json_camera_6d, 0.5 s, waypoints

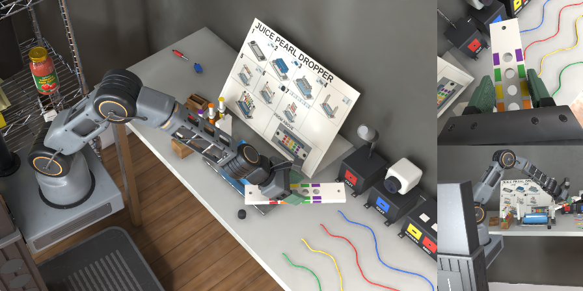R 203 114 1582, 78 40 48, -2 79 -62, 54. Base. Camera 1471, 0 -62 -78
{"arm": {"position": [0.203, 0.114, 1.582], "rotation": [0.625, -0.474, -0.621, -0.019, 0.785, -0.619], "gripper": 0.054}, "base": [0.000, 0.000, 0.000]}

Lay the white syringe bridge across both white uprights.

{"arm": {"position": [0.155, 0.058, 1.573], "rotation": [0.569, -0.301, -0.765, -0.396, 0.715, -0.576], "gripper": 0.044}, "base": [0.000, 0.000, 0.000]}
